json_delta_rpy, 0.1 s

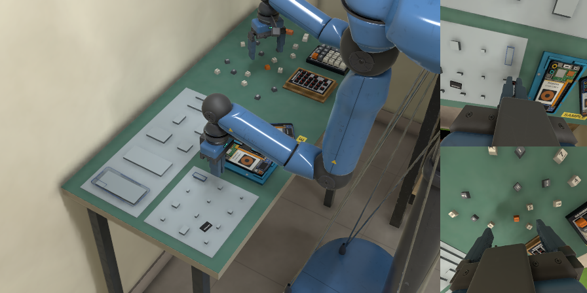R 589 -235 967, 0 0 -100, -50 -87 0, 94. L 408 275 944, 0 0 -100, 8 -100 0, 8. Base. Camera -253 1144 2128, 42 -57 -71, -80 -60 0

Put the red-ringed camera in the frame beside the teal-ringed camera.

{"left": {"position": {"x": 5.8, "y": -18.6, "z": -0.4}, "grip": 0.06}}
